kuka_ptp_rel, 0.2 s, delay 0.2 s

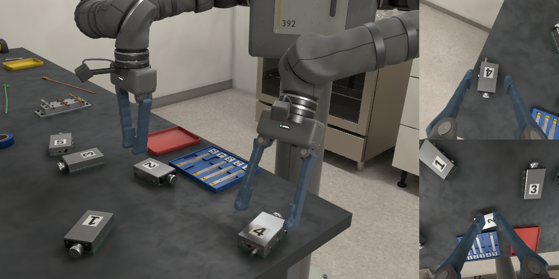R joints 72 52 -70 104 -145 122 39, 528 -294 89, 3 -4 -100, -54 -84 2, 22. L joints 91 19 -106 91 -134 69 44, 638 -3 55, 44 -16 -88, -33 -94 0, 76. Camera 1195 77 437, -87 -28 -41, -30 95 -1

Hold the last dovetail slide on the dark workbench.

R: PTP_REL {A1 0.19, A2 -0.75, A3 -0.22, A4 -0.54, A5 -0.30, A6 0.43, A7 0.78}
L: PTP_REL {A1 -0.41, A2 -0.07, A3 -0.08, A4 -0.26, A5 -0.28, A6 -0.28, A7 0.13}
